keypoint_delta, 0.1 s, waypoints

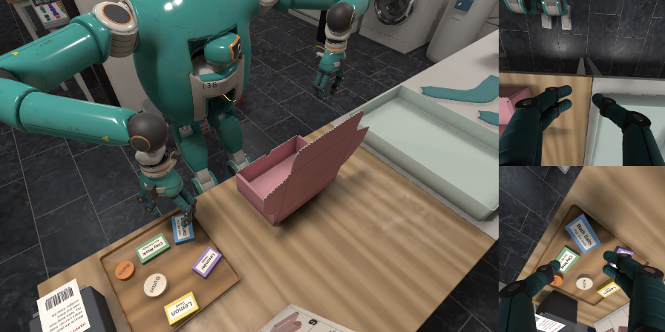R -197 569 351, -4 99 -11, 97 1 -23, 63, tips 0 -41 145, 12 39 146, -12 39 147. L 247 545 789, 4 100 -5, 81 0 58, 29, tips 0 24 146, 12 -23 147, -12 -23 147. Base. Camera 1480, -1 75 66, 100 2 0

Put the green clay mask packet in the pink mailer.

R459517468513500544452498462t500500500i500500500m500500500 L500500500496500497504500503t500500500i500500500m500500500 B500500500
